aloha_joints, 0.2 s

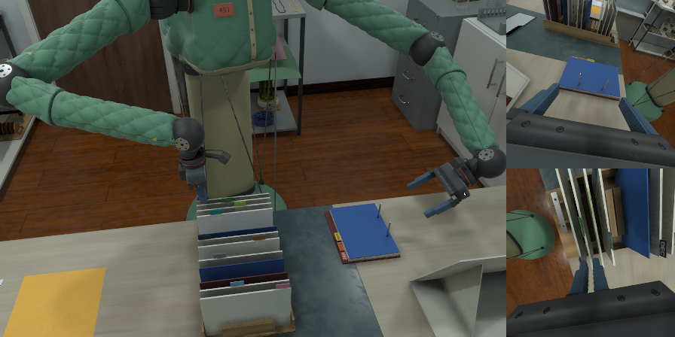R joints 68 63 -85 118 76 -77 -20, 650 -304 188, 2 8 -100, 97 -25 0, 10. L joints 58 44 -71 66 129 -79 82, 857 282 127, -23 -81 -54, -96 27 0, 110. Torso joints 779. Base. Camera 1575 -504 1012, -74 28 -62, 38 92 -3
[1.010, 0.761, -1.232, 1.156, 2.250, -1.374, 1.433, 1.00, 1.187, 1.103, -1.476, 2.067, 1.320, -1.349, -0.343, 0.09, 0.779, 0.000, 0.000, 0.000]

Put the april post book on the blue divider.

[1.010, 0.761, -1.232, 1.156, 2.250, -1.374, 1.433, 1.00, 1.159, 1.092, -1.486, 2.051, 1.290, -1.321, -0.342, 0.09, 0.779, 0.000, 0.000, 0.000]
